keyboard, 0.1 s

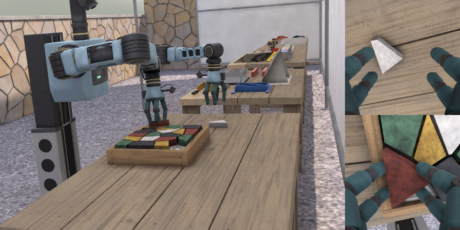R -87 374 1676, 4 98 -21, -36 -18 -91, 35, tips 19 -27 131, 19 24 131, -19 26 131, -19 -25 131. L 170 352 1901, -1 100 0, 55 1 84, 67, tips 19 42 131, 19 -42 131, -19 -42 131, -19 42 131. Base. Camera 464, -2 21 98, 100 7 0

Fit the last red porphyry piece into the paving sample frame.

R> f2 x15 index 0 1 0
